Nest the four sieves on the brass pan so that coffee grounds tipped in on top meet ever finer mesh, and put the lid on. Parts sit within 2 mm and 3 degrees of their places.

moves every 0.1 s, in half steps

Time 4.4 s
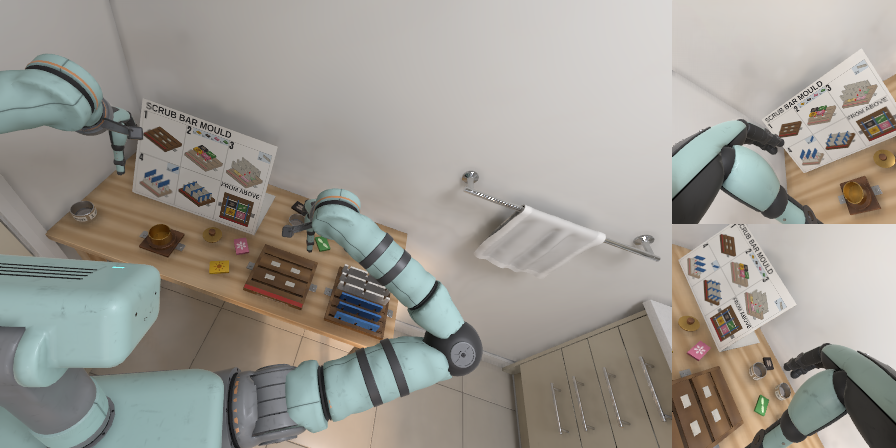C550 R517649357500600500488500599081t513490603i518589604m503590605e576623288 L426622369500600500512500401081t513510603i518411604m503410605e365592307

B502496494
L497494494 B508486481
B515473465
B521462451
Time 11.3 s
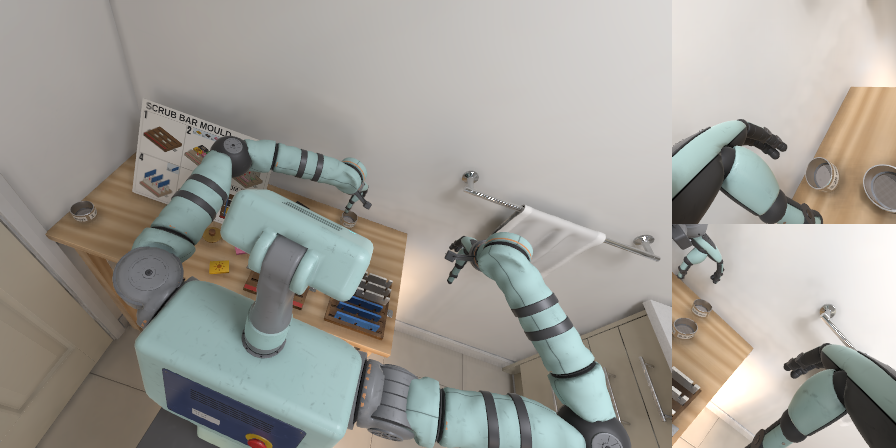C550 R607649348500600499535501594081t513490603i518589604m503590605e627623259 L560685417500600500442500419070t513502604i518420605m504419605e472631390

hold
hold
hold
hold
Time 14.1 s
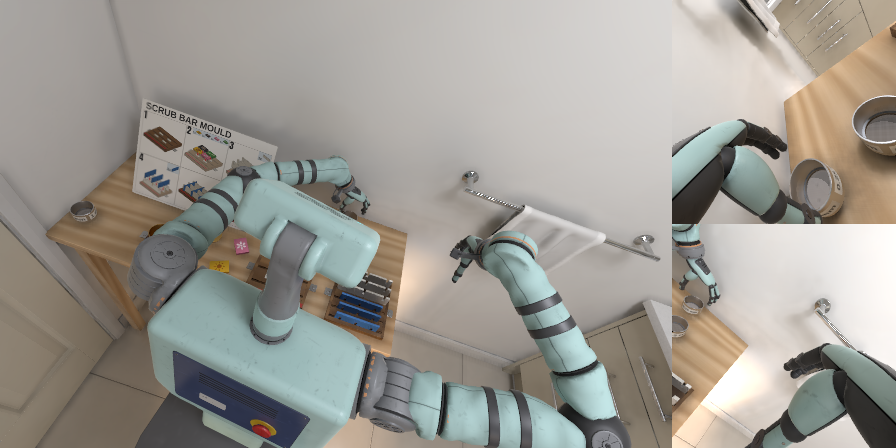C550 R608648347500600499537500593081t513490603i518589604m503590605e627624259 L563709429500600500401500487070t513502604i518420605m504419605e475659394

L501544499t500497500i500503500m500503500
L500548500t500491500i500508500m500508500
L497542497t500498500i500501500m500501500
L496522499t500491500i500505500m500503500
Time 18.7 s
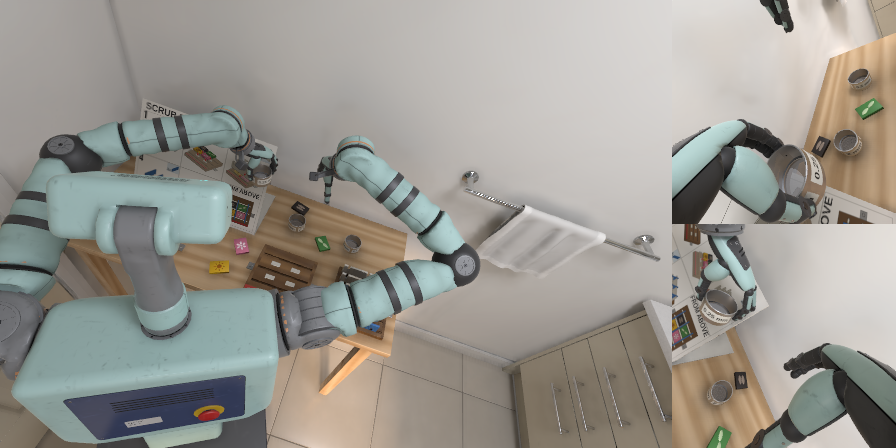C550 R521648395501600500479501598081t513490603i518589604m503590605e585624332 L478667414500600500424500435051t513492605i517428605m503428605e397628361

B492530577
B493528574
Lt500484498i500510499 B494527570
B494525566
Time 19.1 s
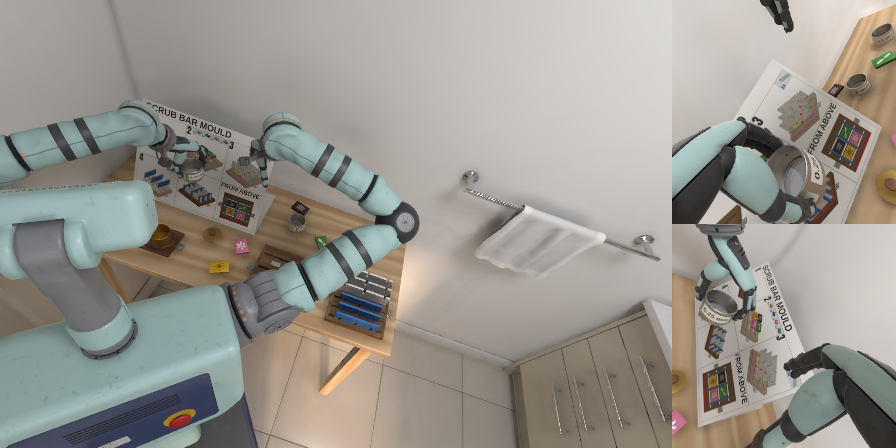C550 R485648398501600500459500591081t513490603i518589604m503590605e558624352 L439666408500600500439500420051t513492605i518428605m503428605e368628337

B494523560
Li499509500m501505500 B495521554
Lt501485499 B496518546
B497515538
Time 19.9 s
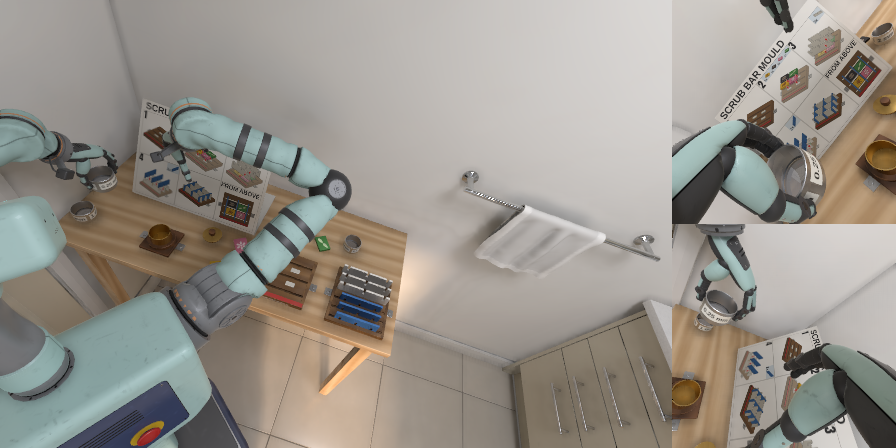C550 R439648392501600500437500577081t513490603i518589604m503590605e525624365 L392666389500600500463500407052t513492605i518428605m504428606e345628305

hold
hold
Lt501483498
hold
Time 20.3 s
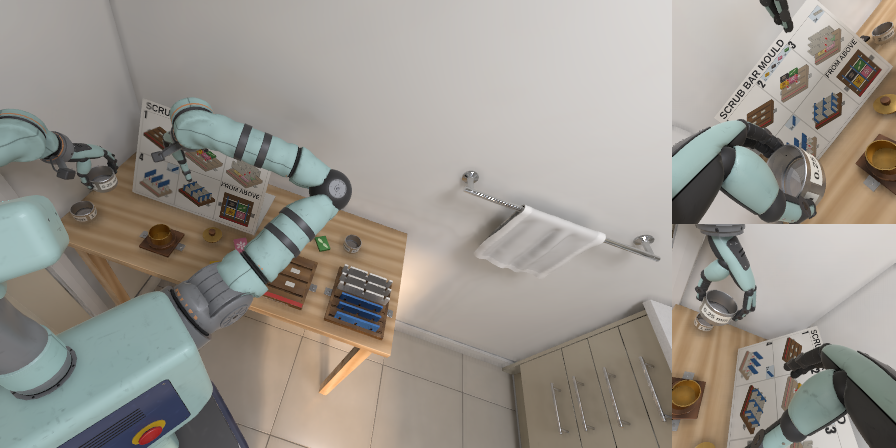C550 R439648392501600500437500577081t513490603i518589604m503590605e525624365 L393667389500600500463500407051t513492605i517428605m503428605e345628305

hold
hold
hold
R524504501500498500500t500501500i500499500m500499500 L513512495
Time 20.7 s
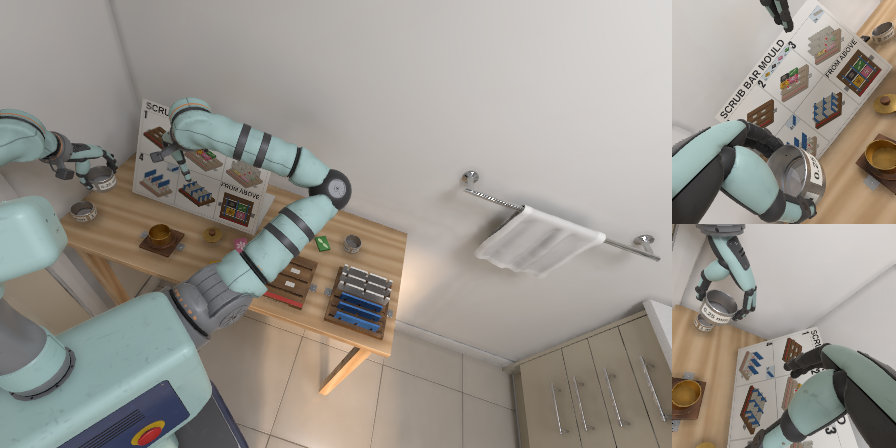C550 R439648392501600500437500577081t513490603i518589604m503590605e525624365 L393667389500600500463500407051t513492605i517428605m503428605e345628305

R547512503500496500500t500505501i500495501m500495500 L527530495500498500500
R570524508500494500500t500504501i500494501 L541548495500492500500
R588532509500494500500t500507501i500494501m500495500 L551562493500486500500
R596536509500494500500i500496500m500495500 L555568492500482500500
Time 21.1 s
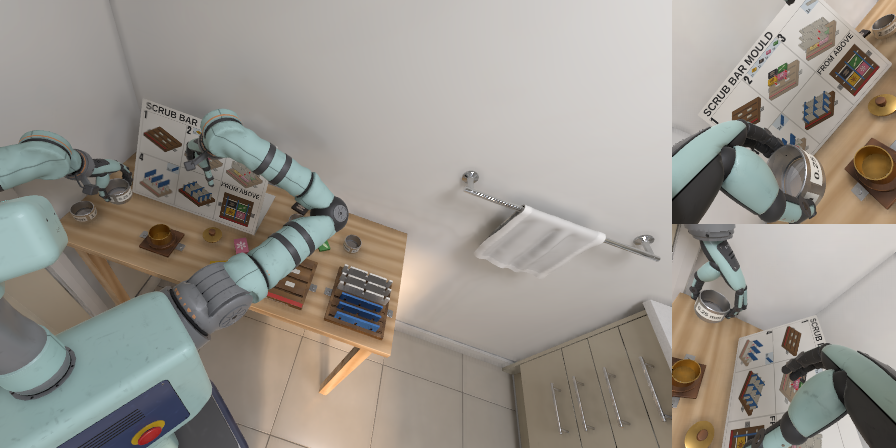C550 R453654394499600500433500575077t513494604i518583605m503585605e530650368 L401678389500600499468499405051t513492605i517428605m503428605e348631308

R598538508500492497500i500498500m500499500 L556568490501482501500
R598538505500492497500t500510501i500494501m500497500 L555568489503482500500
R595540505500492497500t500501500i500499500m500499500 L551568490501484499500
R595540505500492497500t500498500i500501500m500498500e507580452 L542556493500488500500
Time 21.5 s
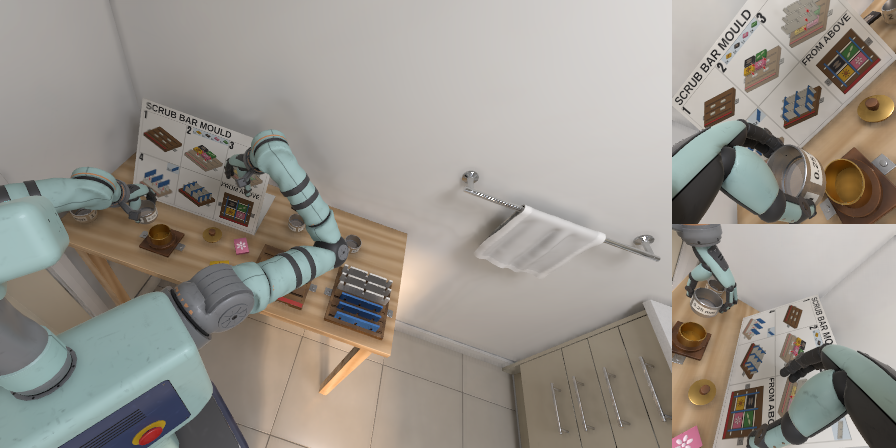C550 R475663397499600500429499570065t513502605i518578606m503581605e536672357 L414694387500600500481500402051t513492605i517428605m503428605e357636313

R595540505500492497500 L531538494500490500500
R595542505500492497500e511550447 L517518494
R595542505500492497500e513538446 L504504496
R593542503500492497500e513528449
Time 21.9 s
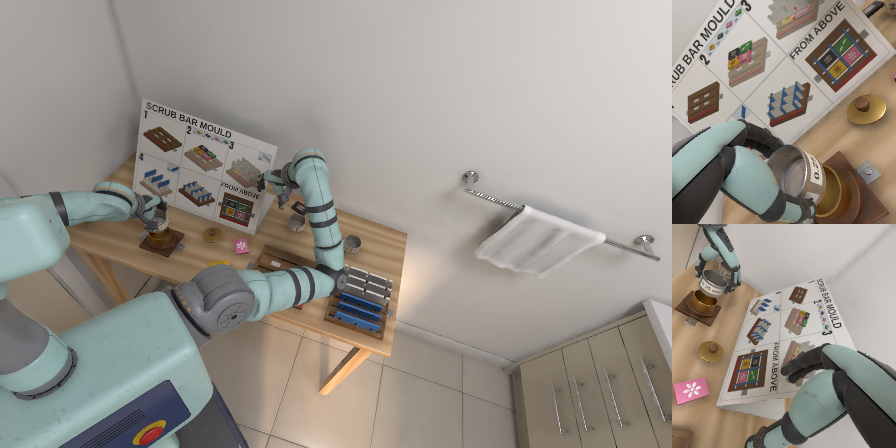C550 R496673399499600500424500566070t513498605i518580606m503581605e538685346 L418700387500600500486500401051t513492605i517428605m503428605e361639314

R595542502501492499500e510522454
R595542502501492499500e509518459
R593542503500494497500e508510466
R595544502500494497500e508504472
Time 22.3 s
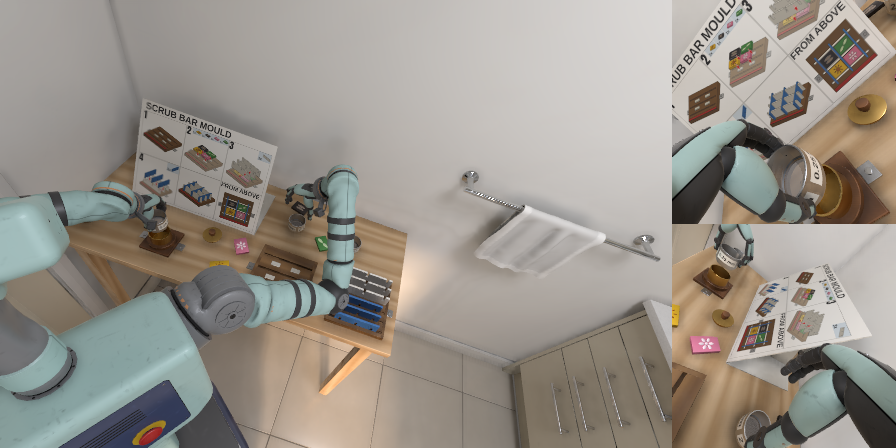C550 R517683400500600500421500561070t513498605i518580606m503581605e540689336 L418700387500600500486500401051t513492605i517428605m503428605e361639314

R595544502501492499500e508500480
R595544502500492500500e508494486
R595542502500492497500e507490496
R593544501500492497500e503490506
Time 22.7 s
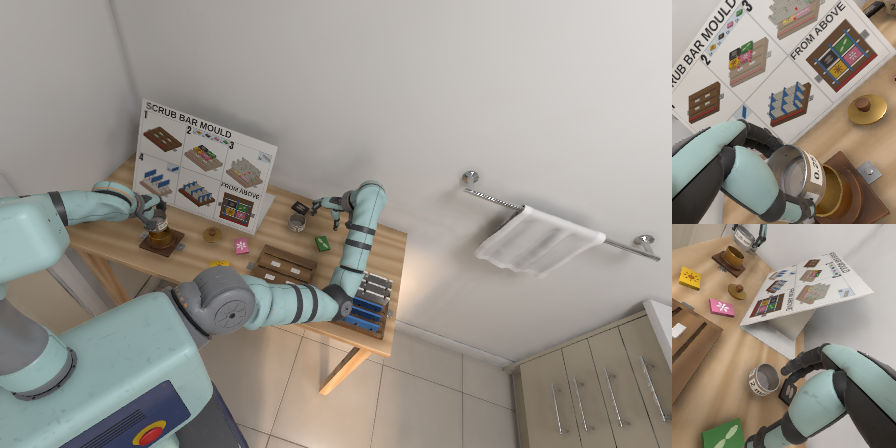C550 R538694402499600500417500556070t513498605i518580606m503581605e542688332 L418700387500600500486500401051t513492605i517428605m503428605e361639314

R592546499501492499500e504486510
R593544501501494499500e505480518
R591542501500494497500e502476530
R571536498e502476527
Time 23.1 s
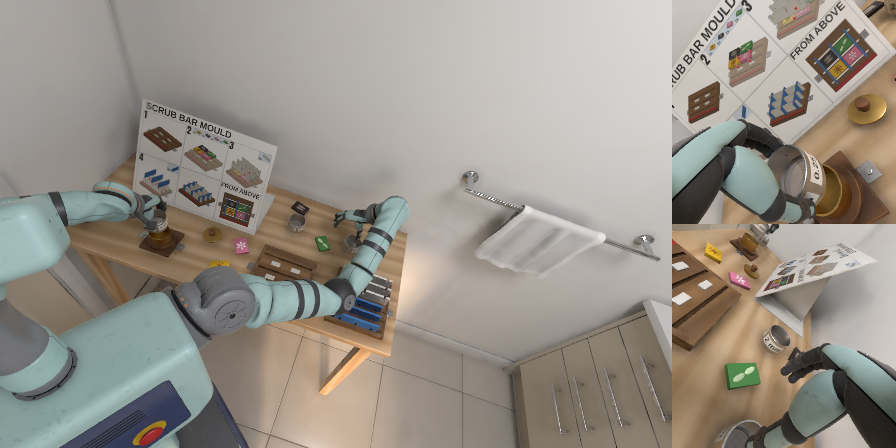C550 R558705402499600499414499551070t513498605i518580606m503581605e543684336 L418700387500600500486500401051t513492605i517428605m503428605e361639314

R549526497e501482523
R527510498
hold
R500496497
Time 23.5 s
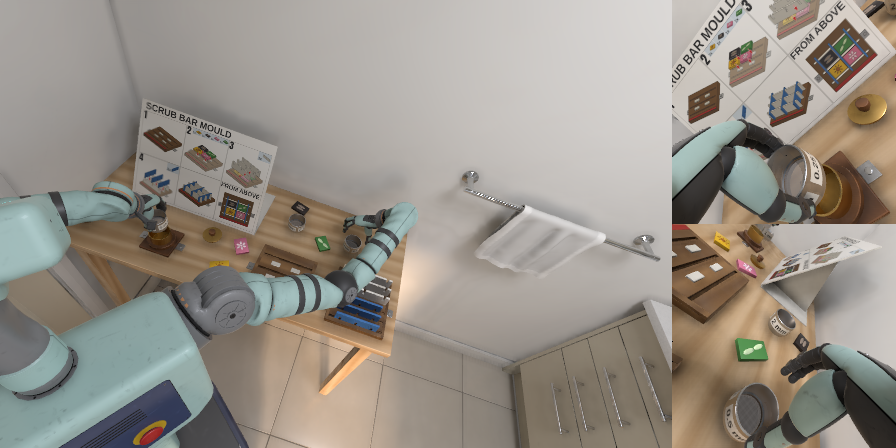C550 R565708403500600499414500551070t513498605i518580606m503581605e543681339 L418700387500600500486500401051t513492605i517428605m503428605e361639314

hold
hold
hold
R498494496
R497492494
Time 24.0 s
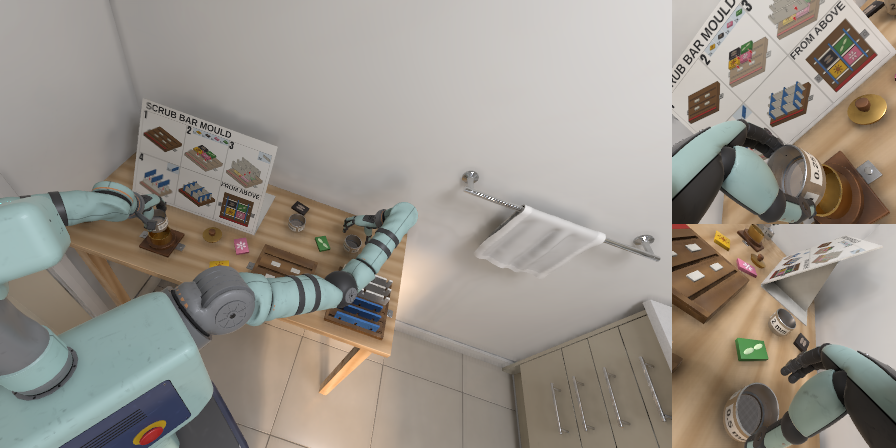C550 R565708403500600500414500551070t513498605i518580606m503581605e543681339 L418700387500600500486500401051t513492605i517428605m503428605e361639314

hold
hold
R500520497 L498510496
R501544499t500501500i500499500m500497500 L498524496
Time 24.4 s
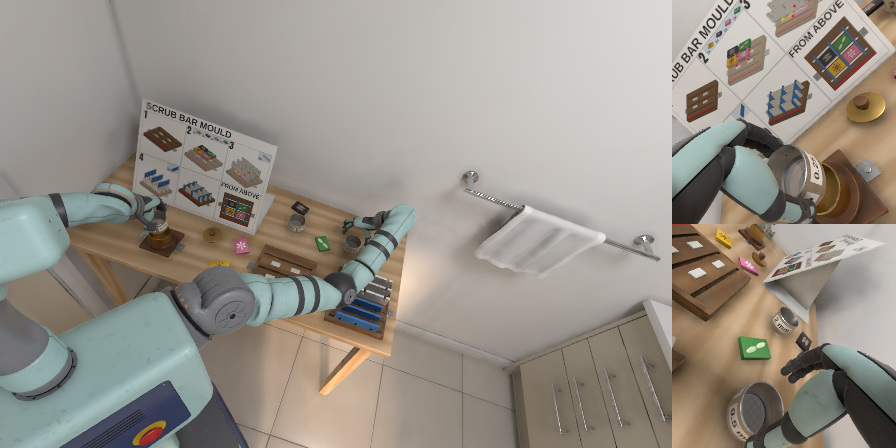C550 R565712402500600500414500551070t513498605i518580606m503581605e543682338 L418702387500600500486500401051t513492605i517428605m503428605e361640314

R500548500t500507500i500493500m500492500 L500526497
R497540497t500510500i500490500m500490500 L499520499
R498522496501500499500t500509500i500491500m500495500 L500516497
Rt500502500i500497500m500496500 L501512496e509506503
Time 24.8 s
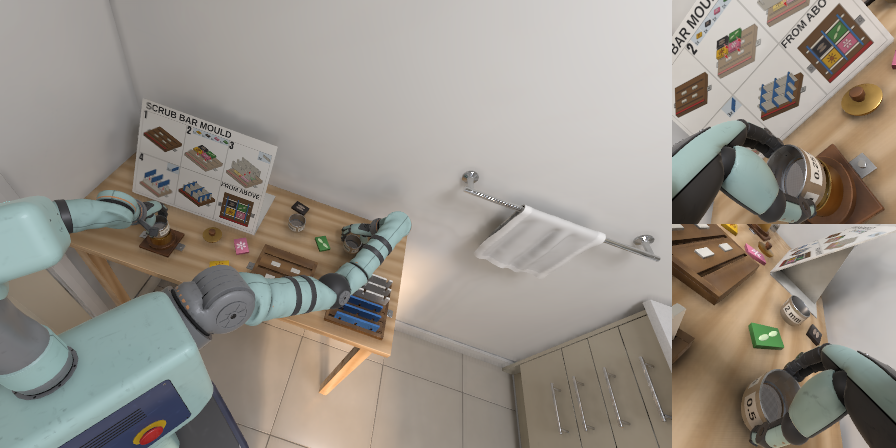C550 R565720403500600500414500551054t513506605i518572606m504572605e540687339 L418707387500600500486500401051t513492605i517428605m503428605e361643315

Rm500499500 L501510496
Rt500508500i500495500m500496500 L500508497
Rt501517499i500490499m500495499 L500504497
Rt501519498i500489499m500494499
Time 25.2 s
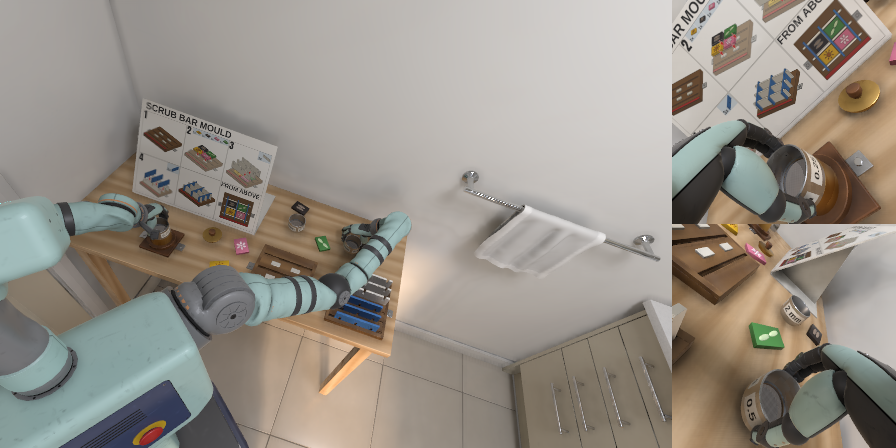C550 R565720403500600500414500551052t513506605i518571605m503571605e540687339 L418709387500600500486500401051t513492605i517428605m503428605e362644315

Rt501519498i499488499m500492499
Rt501519498i499487499
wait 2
Lt500492500i500505500m500503500
Lt499500500i500501500m500501500
Lt500501500i500499500m500499500
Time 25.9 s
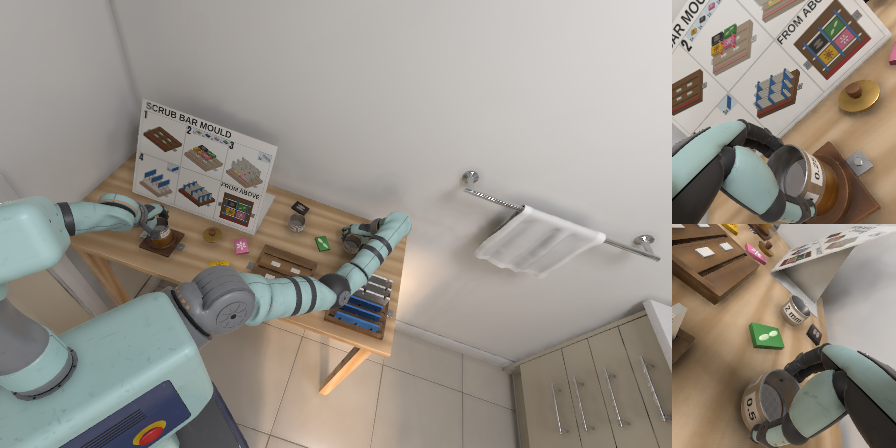C550 R565720403500600500414500551051t513507605i517570605m503571605e540687339 L418709387500600500486500401054t512494605i518428605m503428605e362644315

Lt500501500i500498500m500498500
Lt500501500i500498500m500497500
Lt500502500i500497500m500497500
Lt500504500i500496500m500497500
Li500498500
Li500499500
hold
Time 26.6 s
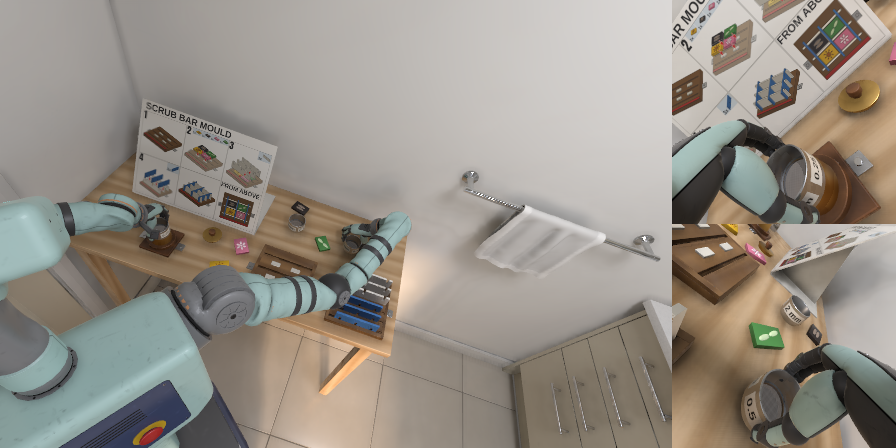C550 R565720403500600500414500551051t513507605i517570605m503571605e540687339 L418709387500600500486500401062t512498605i518423605m503423605e362644315

R497486497 L500484497t500504500i500497500m500496500
R493470499 L500462497
R477454501 L493452499500496500500i500497500
R451442505 L482458502500490500500
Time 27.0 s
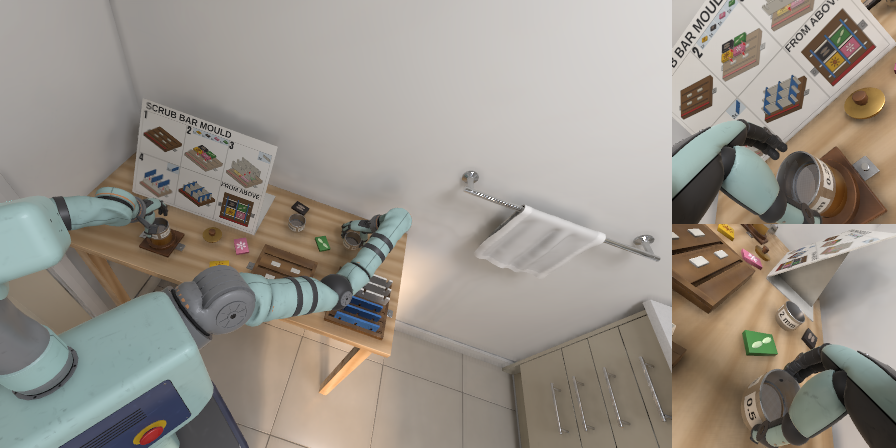C550 R563714403501600500414500551051t513507605i517570605m503571605e541686338 L417703387500600500487500401069t512502605i518420605m503420605e361640314

R429438507e502504486 L462468514500484500500
R417440506e500506489 L435478524500474500500
R410444505t500519498i500488499 L419486530500468500500
R405450504 L412490532501466501500
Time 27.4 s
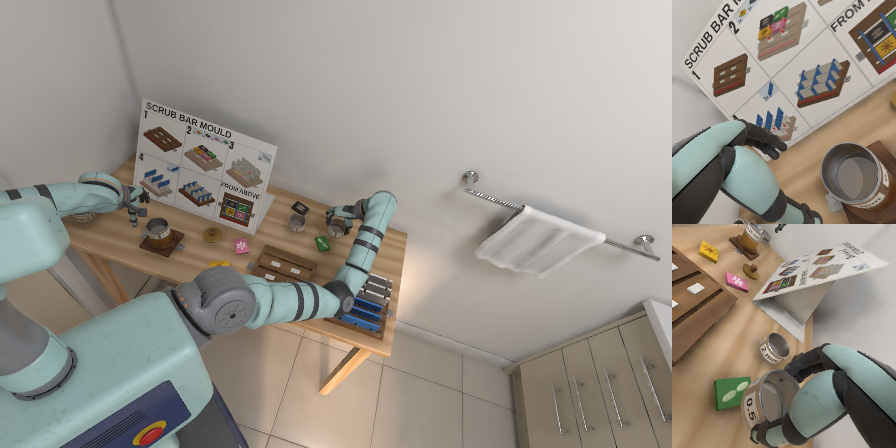C550 R545702405501600500414501551051t513507605i518570605m503571605e542686334 L404698393500600499505499400070t512502605i518419605m503419605e358638313

R404454502 L412496529503466500500
R404458499 L410502525500466500500
R401462497e495504511 L410508522500464500500
R399466495 L410512519501464501500
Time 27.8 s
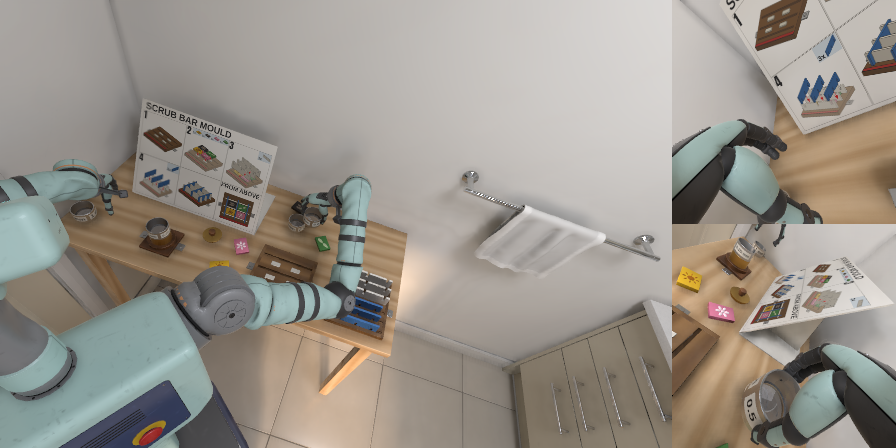C550 R524693405501600500414501551051t512507605i518570605m503570605e543686334 L384700399500600499532499405070t512502605i518419605m503419605e355640312

R398468494 L411518515501466501500
R398470491 L412526508501466501500e501518501
R399474490 L425528500501470501500
R398478488e485502533 L445526494501476501500
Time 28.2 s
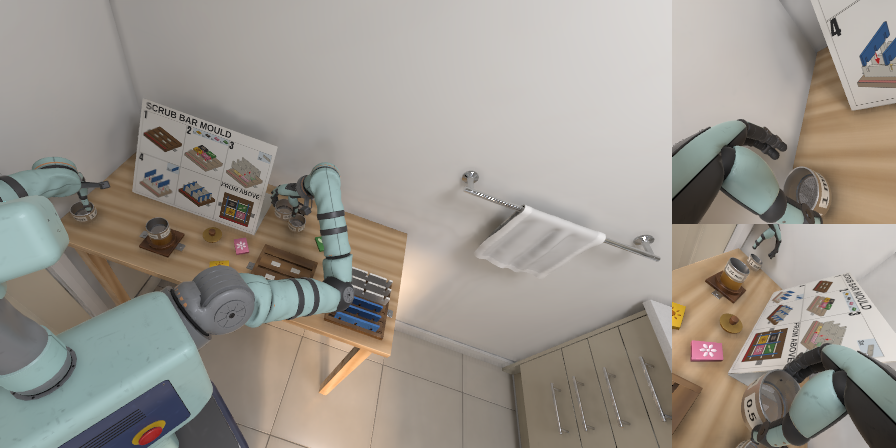C550 R501688404501600500414501551051t512507605i518570605m503570605e542684338 L365705401500600500555500416070t512502605i518419605m503419605e354643312

R396480487 L467520494501484501500
R396484487 L487506496
R396486484
R395488483e477492550
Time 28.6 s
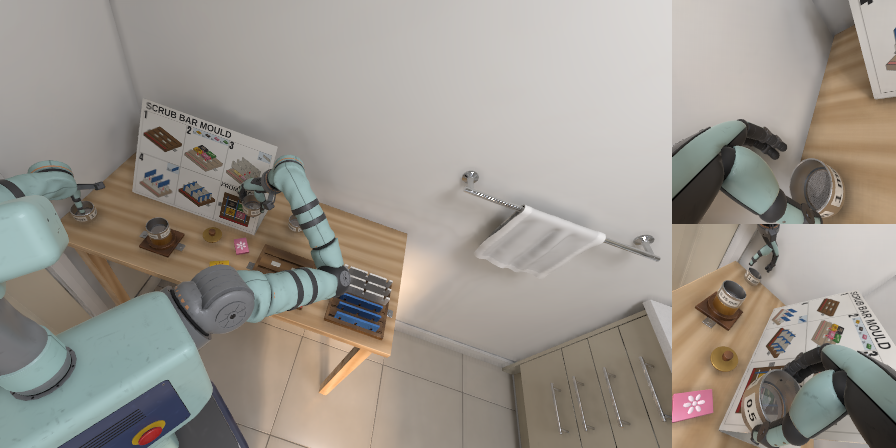C550 R478685401501600500414501551051t512507605i518570605m503570605e539681346 L361708401500600500561500421070t512502605i518419605m503419605e354645312

R396492481
R396494481
R396496478e469480559
R396498476502500504500e458480562
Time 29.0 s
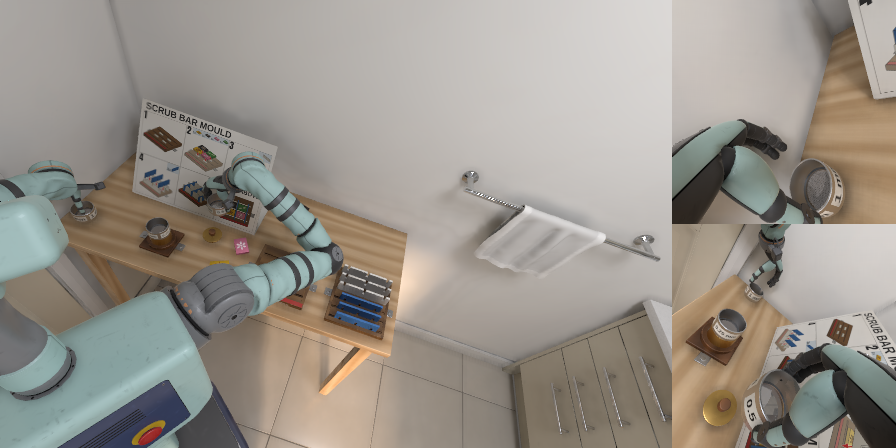C550 R455685397501600500414501551051t512507605i518570605m503570605e533677359 L361708401500600500561501420070t512502605i518419605m503419605e354645312

R396502476e455476562
R398506474e445476564
R399508475e432486562
R400512474e419502558
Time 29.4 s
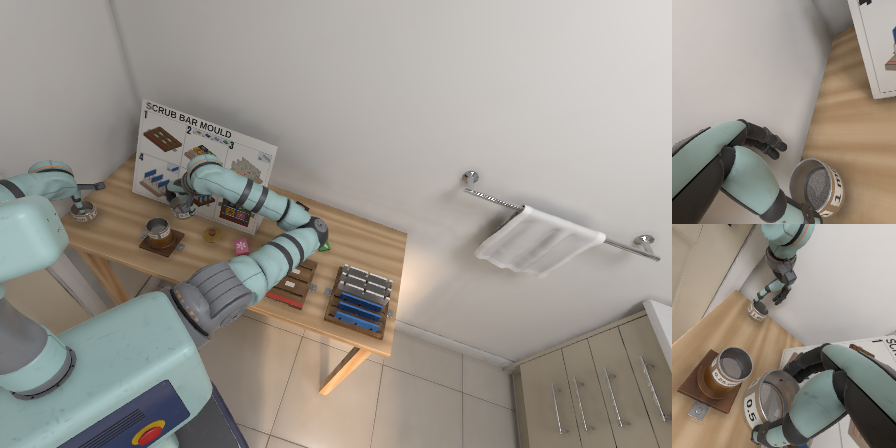C550 R433688391501600500414501551051t512507605i518570605m503570605e521671373 L361708401500600500561500420070t512502605i518419605m503419605e354645312

R412514474e422514547
R433514478e436522530 L500498494
R459508485501498501500
hold
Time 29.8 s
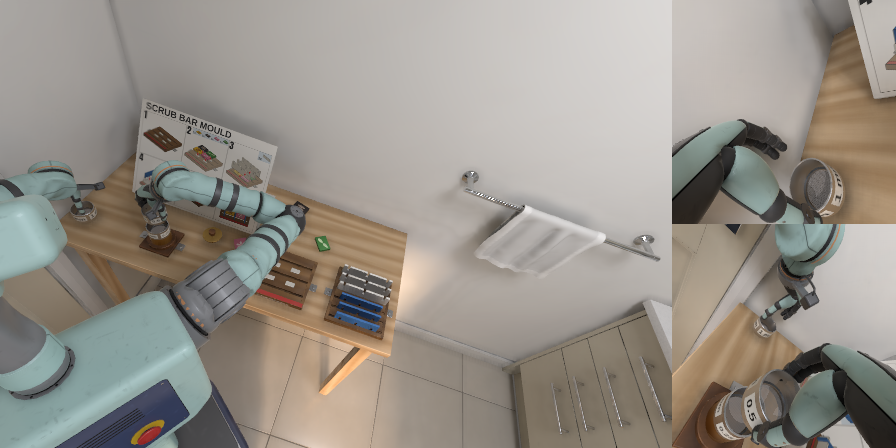C550 R418691387500600500414500550051t512507605i518570606m503570605e507674380 L361709401500600500561500420070t512502605i518419605m503419605e354645312

hold
hold
hold
hold
hold
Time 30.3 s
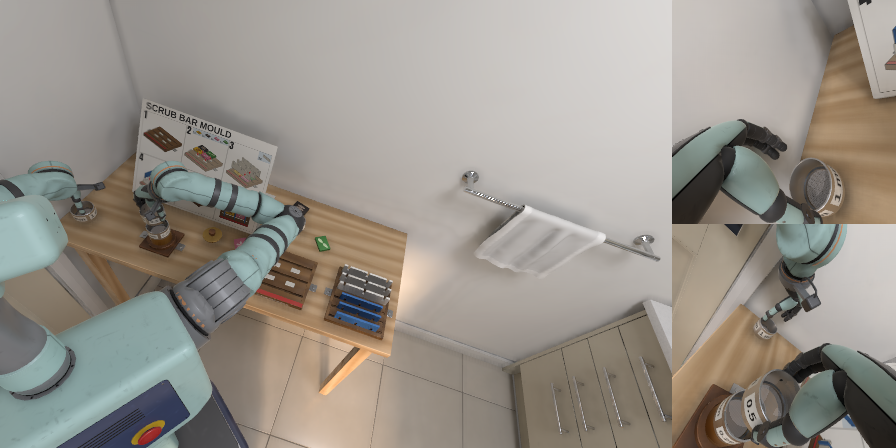C550 R418691387500600501414500550051t512507605i518570606m503570605e507674380 L361709401500600500561500420070t512502605i518419605m503419605e354645312

hold
L498496496
hold
R498496496
Rt502519498i499488499
R500498497 L501502496
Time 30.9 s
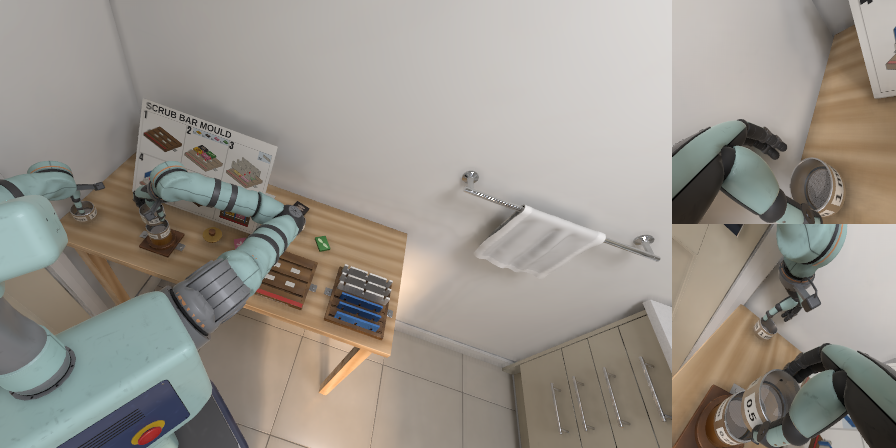C550 R417692387500600501414500550051t512507605i518570605m503570605e507674380 L361709401500600500561500420070t512502605i518419605m503419605e354645312

R500510497 L500520497
R500522497 L499540499t500498500i500503500m501503500
R500526497 L500546497500500500500t500492500i500509500m501508500
R498522496 L501540496t500496500i500501500m501500500
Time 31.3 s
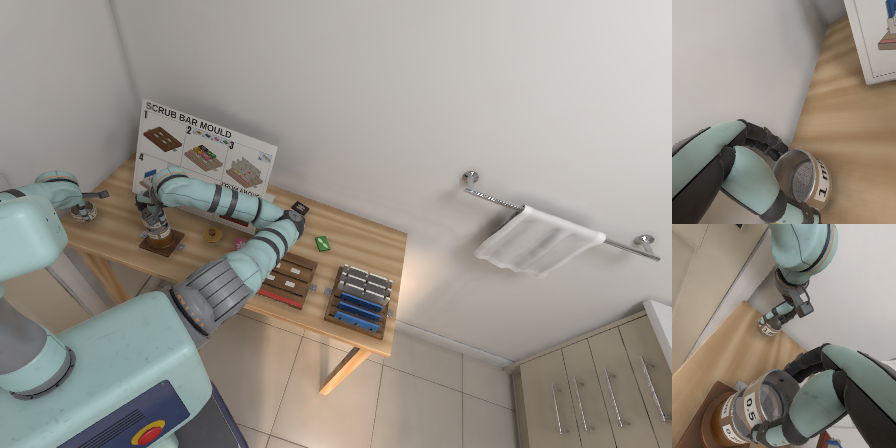C550 R417697387500600500414500550051t513507605i517570605m503570605e507677379 L361718401500600500561500420061t512498605i518425605m504424605e355651313

R500516497 L498522496t500494501i500504501m500502500
R500512497 Lt500499500i500503500m500502500
R498512496 Lt500497500m500505500
R500510497 Lt500499500m500505500
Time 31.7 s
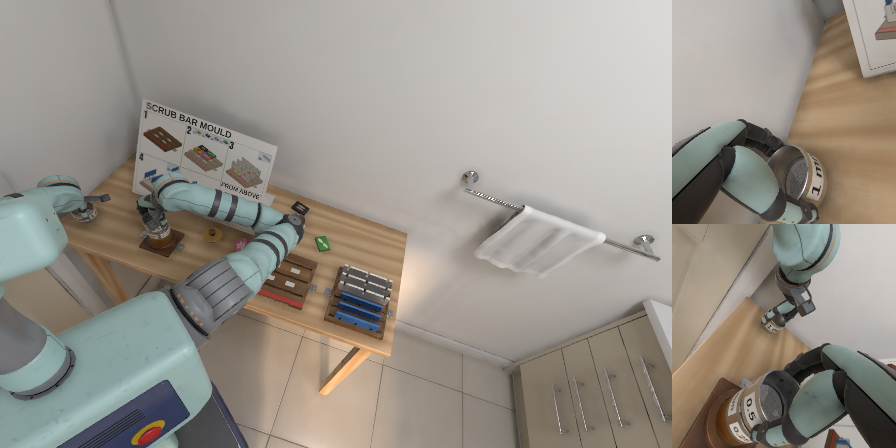C550 R417701387500600501413500550051t513507605i517570605m503570605e508680377 L361720401500600500561500420056t512495605i518427605m504426605e356653313

Lt500503500i500499500m500505500
R500498497 Lt500495500i500504500m500501500
Lt501486499i500509499m500503499
Lt501480498i500513499m500504499
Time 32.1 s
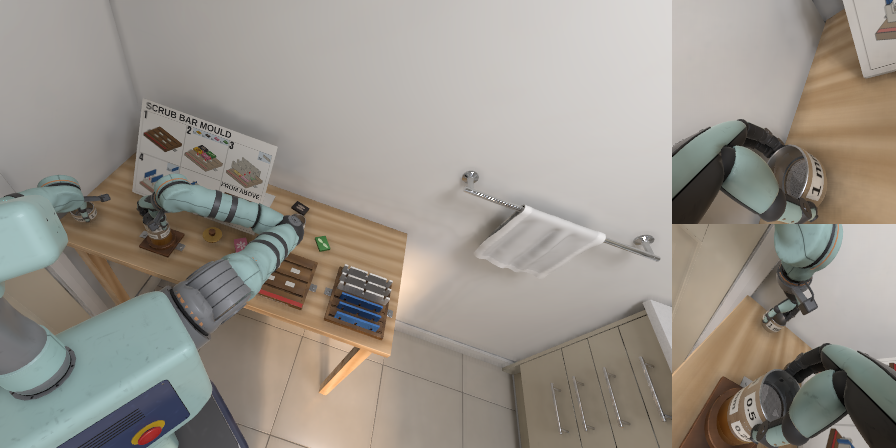C550 R417701387500600501414500550051t513507605i517570605m503570605e508681377 L361720401500600500561500420052t513494605i518429605m504428605e356653313

Lm500505499
Lt501481498i499515499m500508499
R501496499t500514499i500491500m501494499
Rt500505500i500497500m500498500
Rt500499500i500501500m500501500
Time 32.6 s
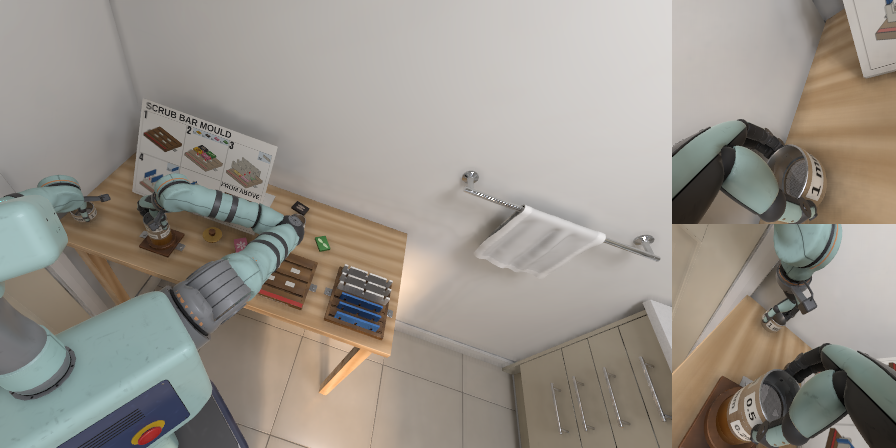C550 R418701387500600501414500550052t513506605i517571606m503571606e508681377 L361720401500600500561500420051t513493605i518429605m503429605e356653313

Rt500499500i500501500m500501500
Rt500499500i500502500m500502500
Rt500498500i500502500m500503500
Rt500497500i500504500m500504500
Rt500497500i500503500
R500492497t500497500i500504500m500504500 L501492496
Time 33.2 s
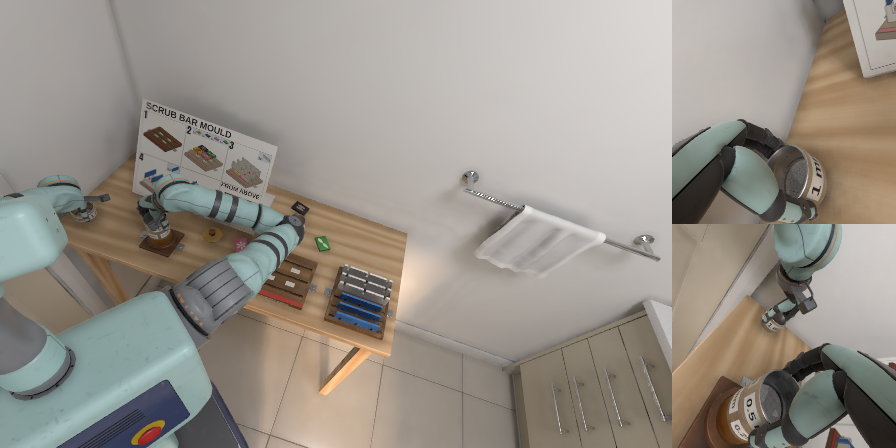C550 R418701387500600501414500550061t513502605i518575606m503575606e508681377 L361720401500600500561500420051t513493605i518429605m503429605e356653313

R500472497t500496500i500505500m500505500 L503474494
R503450497e496474516 L507454493500502500500
R517450497500498500500 L522434488500510500500
R538460498500492500500 L539420485500520500500
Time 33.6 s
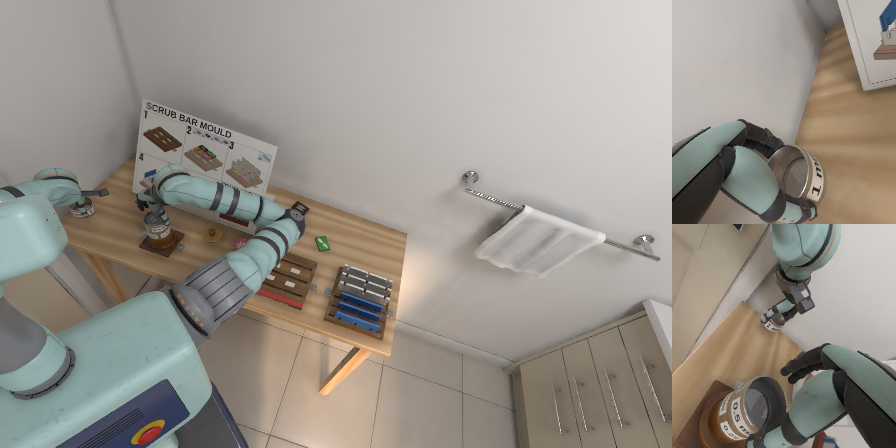C550 R419693387500600501413500550069t513498605i518580606m503580606e509675379 L363711400500600500558500418051t513493605i518429605m503429605e353647312

R571470501500486500500e569480466 L552416480500526500500e487444490
R596476506500484500500e585494443 L560420477499532499500e491446492
R608482509500482500500e580512430 L569424477499534499500
R609490510499480499500e568526426 L573432478500532500500
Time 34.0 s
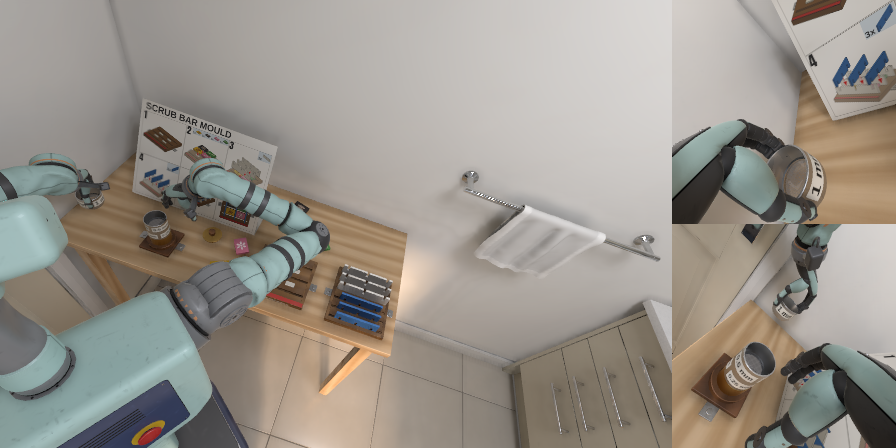C550 R438688389499600501408499539069t513498605i518580606m503580606e526674367 L376694396500600500538500407051t513493605i518429605m503430605e350634309

R609494513500480497500e554530429 L576442478500532500500
R609498516500482497500e541528434 L581450475499534499500
R609502519500482497500e531526441 L587460475499534499500
R609504519500480497500 L593470475500532500500
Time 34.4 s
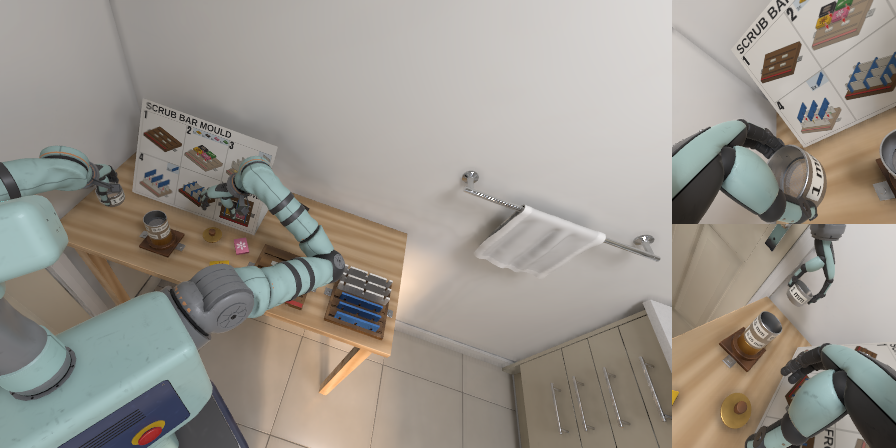C550 R463688393499600500403499524069t513498605i518580606m503580606e536681352 L394683392499600500513500401051t513493605i518429605m503430605e353628309

R608510523500480497500 L593484475500532500500
R607514527500482497500 L590494478499532499500
R605518529499482499500e511502480 L575504483500526497500
R604522533500480497500e505500491 L553510485501518499500
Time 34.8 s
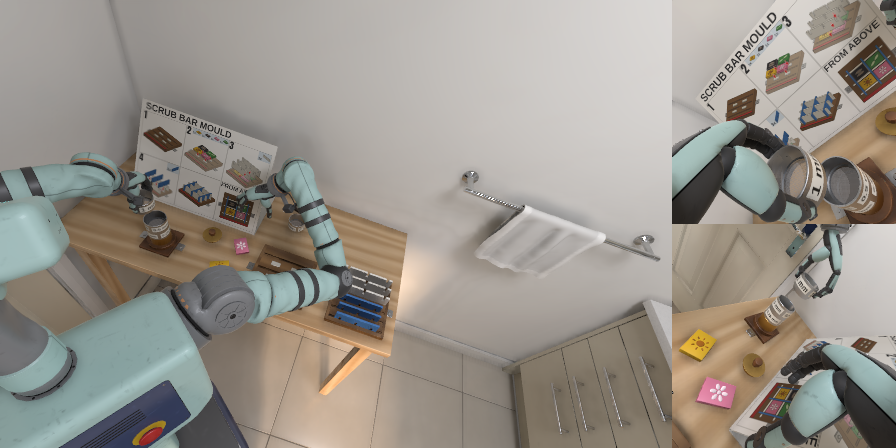C550 R486691399499600500400499510069t513498605i518580606m503580606e540682344 L414683388500600500490500400051t513493605i518429605m503430605e359629312

R599528539500480497500e502492504 L528506491
R596534542500480497500e498488514
R590542545501482499500e489492526
R580548546501482499500e481496537
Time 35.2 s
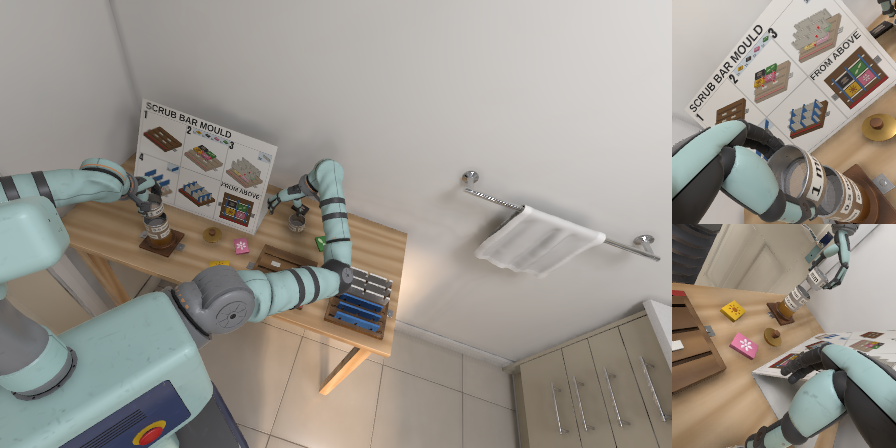C550 R507699409498600500400498494069t513498605i518580606m503580606e540680346 L418684387500600500487500401051t513493605i518429605m503430605e361629313

R558550541501488496500
R536546532501494496500
R519524515
R504506501
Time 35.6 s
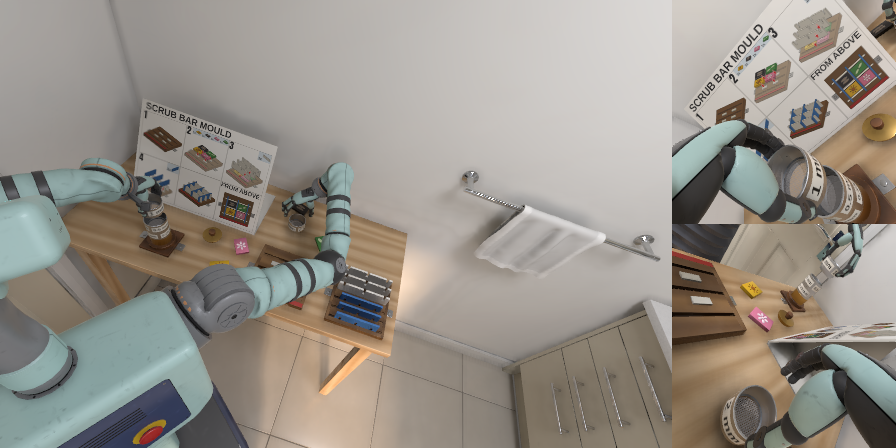C550 R516708417499600500401499488069t513498605i518580606m503580606e536680352 L418684388500600500487500401051t513493605i518429605m503430605e360630313

hold
hold
R500522497 L501510496
R501546499t500501500i500499500m500498500 L501524496
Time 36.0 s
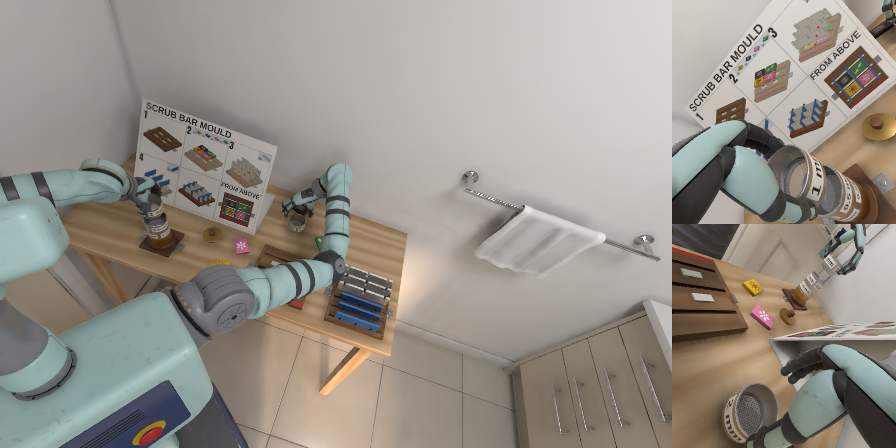C550 R516711417500600500401500488069t513498605i518580606m503580606e535682352 L418685387500600500487500401051t513493605i518429605m503430605e361630313

R501548499t500507500i500493500m500492500 L500526497
R498540496t500510500i500490500m500490500 L500522497
R500520494m500495500 L498516496500502500500
R500502497t500502500i500497500m500496500 L498514496
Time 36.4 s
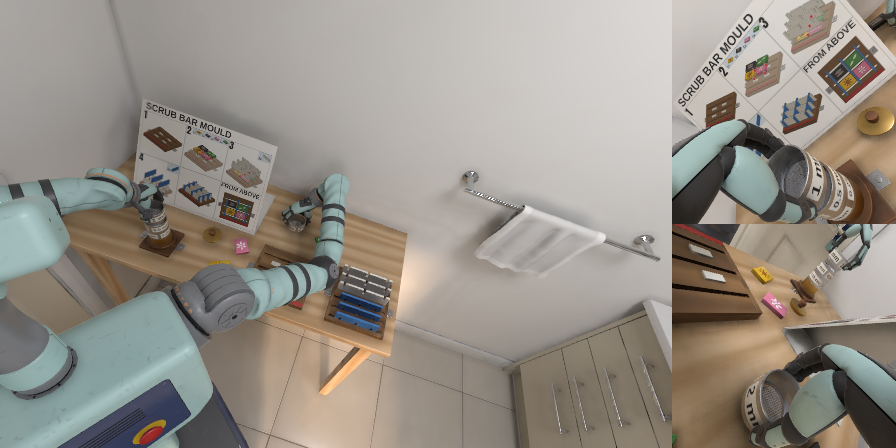C550 R517720417500600500401500488054t513506605i518572606m503572606e533687352 L418691387500600500486500401051t513493605i518429605m503430605e360633313

Rt500501500m500499500 L498512496
Rt500509500i500495500m500496499 L500508497t500481497m501507499
Rt501517499i500490500m500494499 L500504497
Rt501519498i500489499
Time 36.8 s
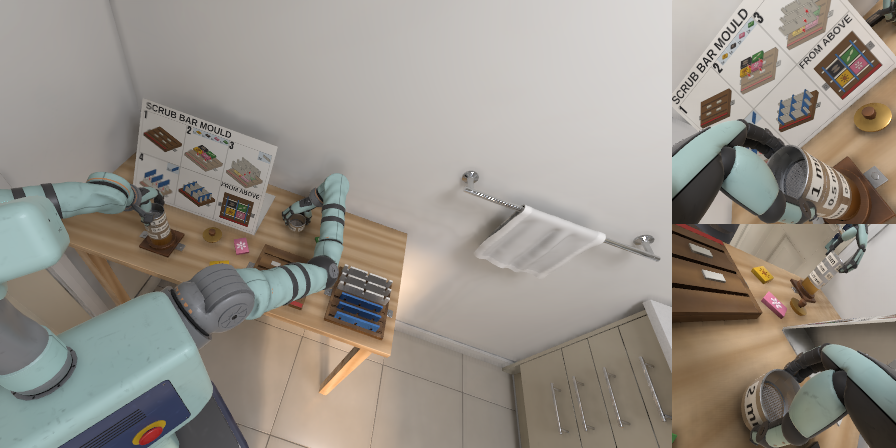C550 R517720417500600500401500488052t513506605i518571606m503571605e533687352 L418693387500600500486500401051t512494604i518430605m504430605e360635314

Rt501519498i500488499m500492499 Lt501482498i499512498m501506499
Ri499487499 Lt501484499i499511499m501505499
R498496496 L500496497t501487499i499509499m501504499
Rm501492499 Lt501488500i499508500m500504500
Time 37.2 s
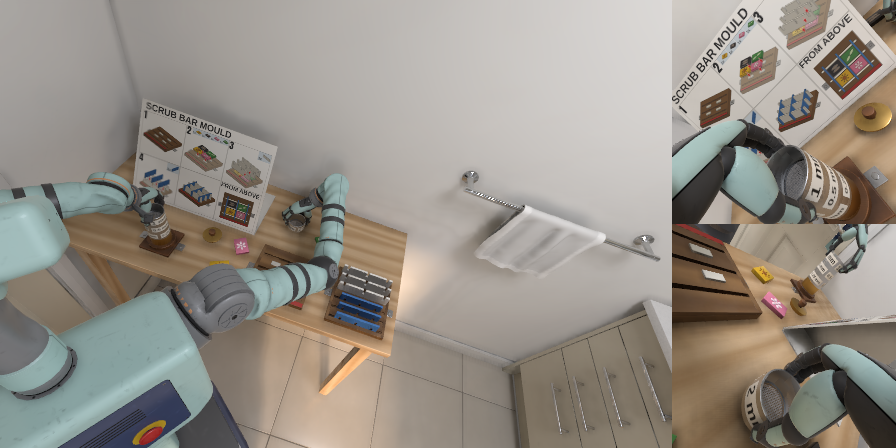C550 R516720417500600500401500488051t513507605i517571606m503570605e533687352 L418693387500600500486500401052t512494604i518430605m504430605e360635314

L503496497t501491500i499506500m500503500
Lt500497500i500502500m500501500
L500496497t500501500i501500500m500499500
Li500499500
